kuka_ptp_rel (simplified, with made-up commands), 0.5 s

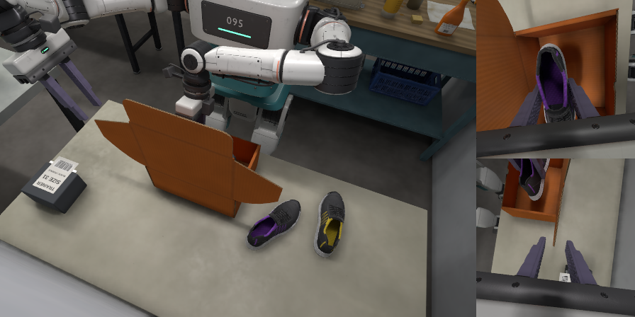R joints 92 40 -56 74 99 -112 -50, 522 -227 329, 0 34 -94, 100 0 0, 40. L joints 109 13 -101 106 -89 79 3, 427 -5 184, 26 0 -97, -97 0 -26, 49. Torso joints 347. Base. Camera 832 264 835, -52 -17 -83, -37 93 4

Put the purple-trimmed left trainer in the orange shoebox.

R: PTP_REL {A1 -0.02, A2 0.04, A3 0.01, A4 0.07, A5 0.01, A6 0.01, A7 0.02}
L: PTP_REL {A1 -8.86, A2 -1.91, A3 -7.07, A4 -4.47, A5 -9.83, A6 -6.71, A7 0.16}
L: GRIP(39.8)
